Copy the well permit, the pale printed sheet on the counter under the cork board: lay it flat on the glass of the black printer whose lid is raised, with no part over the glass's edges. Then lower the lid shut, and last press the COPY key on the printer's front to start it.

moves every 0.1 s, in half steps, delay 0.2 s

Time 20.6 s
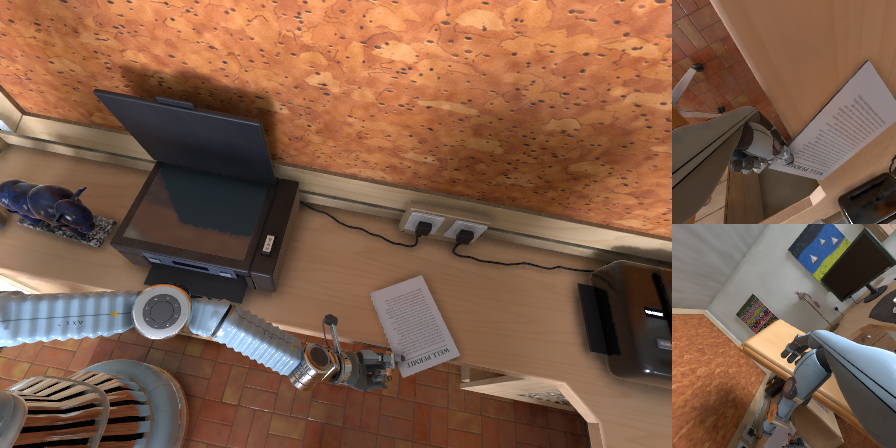C560 R465617201540504592591488461108t516523626i525655627m507655627r489656622l472656603e394693161 L555706279598479506479402499000t519417625i518404626m506431580r491438567l480439558e437652292

L496486501r499500496l500500497
L483474505r499500496l500500497
L467466509
L449462513m501501496r500499497l500499497
L436462514
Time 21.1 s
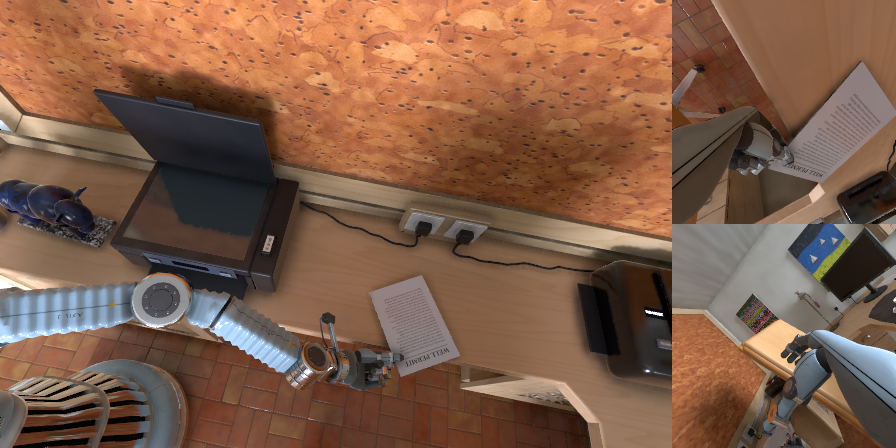C560 R465617201540504592591488461108t516523626i525655627m507655627r489656622l472656603e394693161 L552703280598479506479402499000t519417625i518404626m506432580r490438561l479439554e437649296

L444468514
L463478510r499498499
L483490502
hold
Lr500498499
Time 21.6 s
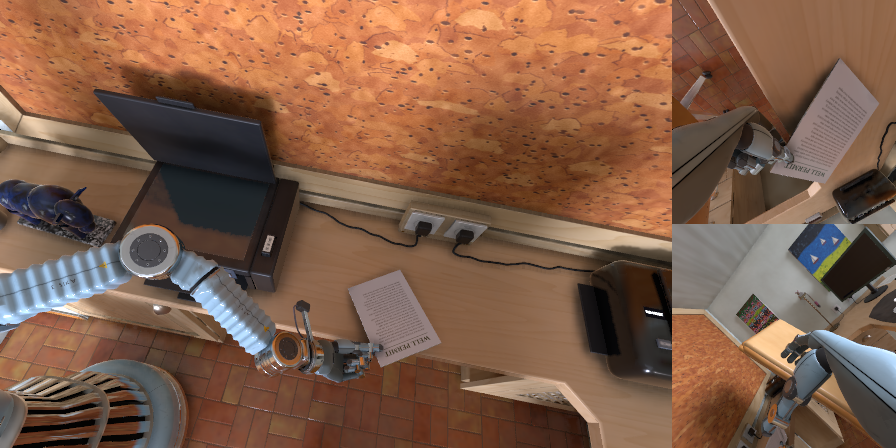C560 R465617201540504592591488461108t516523626i525655627m507655627r489656622l472656603e394693161 L539695283598479506479402499000t519417625i518403626m506432580r490437559l478437551e431640314

L500498500
hold
hold
hold
L499498501
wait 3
R497498500 L499496499
R497492500e497496503 L499490499e502488496
R497484500e494488506 L500482500t497483492e499484496
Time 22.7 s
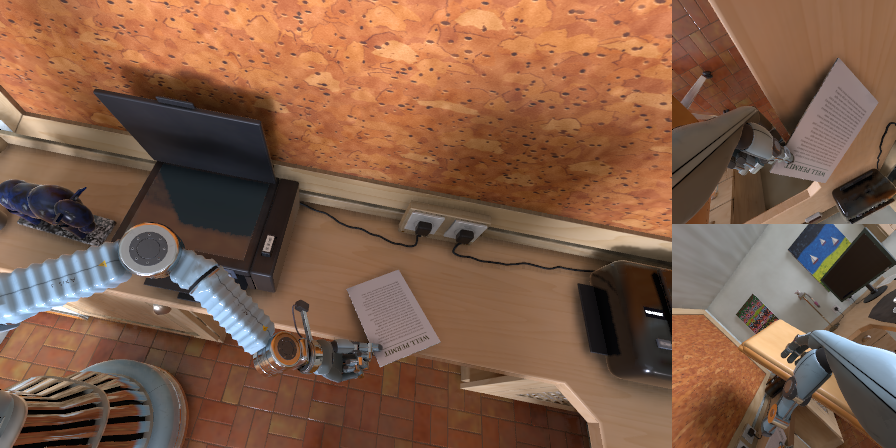C560 R465617201540504592591488461108t516523626i525655627m507655627r489656622l472656603e394693161 L539695283598479506479402499000t519417625i518403626m506432580r490435558l478437551e430640314

R497478500500500497500e493482507 L500476500e496484496
R497474500e493476507 L497474500e494480494
R499468501500500500500e491468508 L499466501e493472493
R497460500e490460507 L499458501e492466491
R497456500e490456507 L497456500e492464491
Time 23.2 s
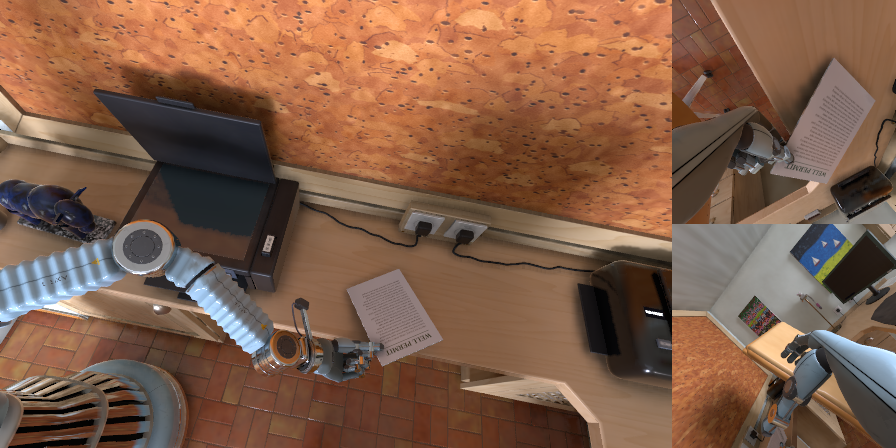C560 R465612201540504592591486461108t516523626i525655627m507655627r489656622l472656603e393689162 L539690283598479507479402499000t519417625i518404626m507431580r490435558l478437551e430636314

R499452499e494452506 L499452499e492460491
R500446500e500448506 L500444500e493456493
R497452500e496452507 L500450500e493460493
R497458500e491458505 L497458500e493462490
R500460500e490458504 L497460500e495464491
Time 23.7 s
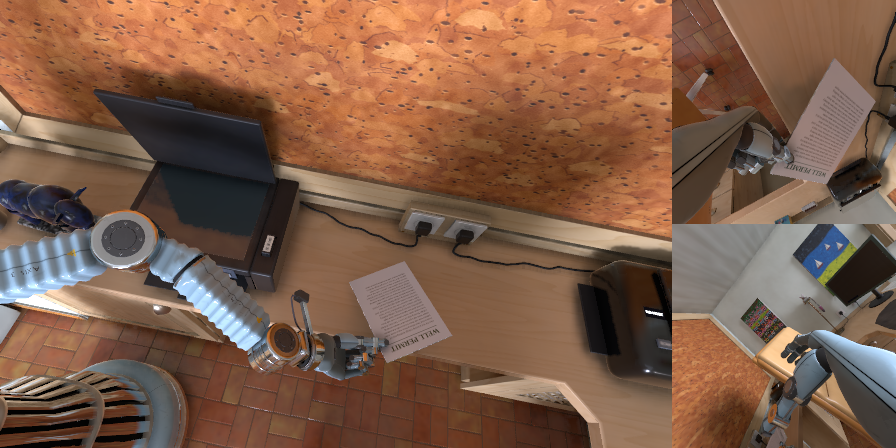C560 R464599201540504592591487461108t516523626i525655627m507655627r489656622l472656603e392676164 L539677283598479506479402499000t519417625i518404626m507431580r490435558l478437551e427625312

R500458500e490458504 L499458499501500499500e493464490
R499458499e490458504 L500458500e495462489
R499458499e491458505 L500458500e495462491
R499458501e493458504 L499458501e495462491
R499460501e491460505 L499460501e495462491
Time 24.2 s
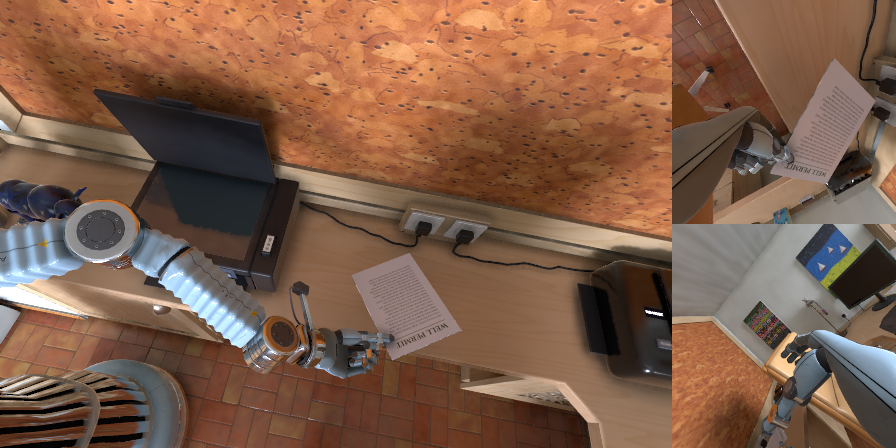C560 R464587201540504592591487461108t516523626i525655627m507655627r489656622l472656603e390664165 L539665283597479507479402499000t519417625i518404626m507431580r490435558l478437551e426615309

R500460500e493458504 L499458499e495462491
R499460499e493458504 L499458499e495464491
R499456499e494456503 L500456500e495462491
R499458499e494456503 L500458500e496462490
R500460500e493460504 L499460499e497462491
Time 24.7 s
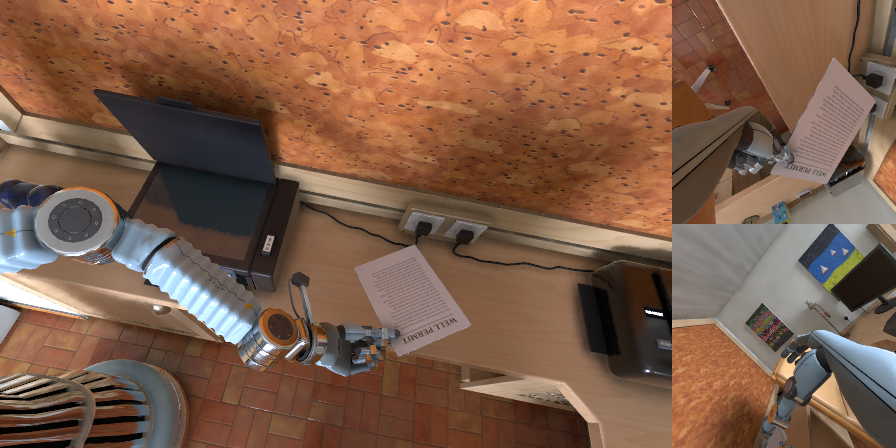C560 R464576201540504592591487461108t516523626i525655627m507655627r489656622l472656603e388652167 L539654283597479506479402499000t519417625i518404626m507431580r490435558l478437551e424604307

R500462500e493460504 L499462499e496464493
R499458501e496458504 L499456501e496462493
R499458501e496458504 L499458501e496462493
R499460499e494458503 L500460500e497462491
R499458499e497458503 L499458499e496462493
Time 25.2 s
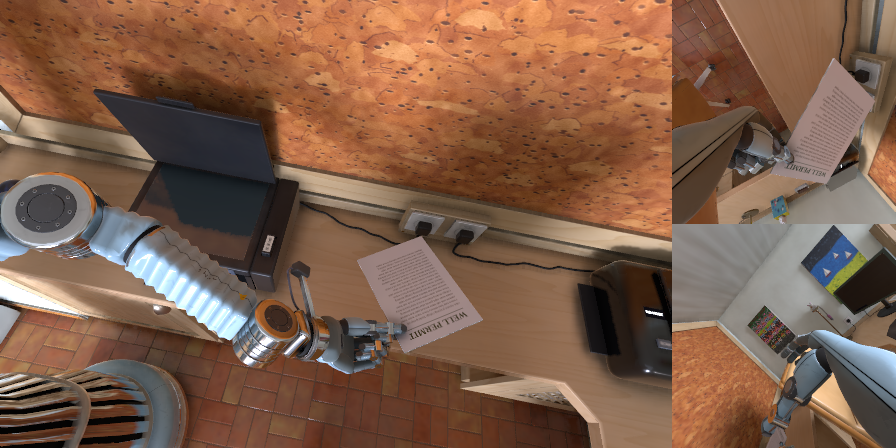C560 R464565201540504592591487461108t516523626i525655627m507655627r489656622l472656603e386640167 L539643283597479507479402499000t519417625i518404626m507431580r490435558l478437551e423594305

R499458499e497458503 L500458500e497462494
R500460500e497460503 L499460501e497464494
R500462500e496460501 L499462499e497466494
R500464500e494462503 L499462499e499466493
R499460499e497460503 L500460500e497464494
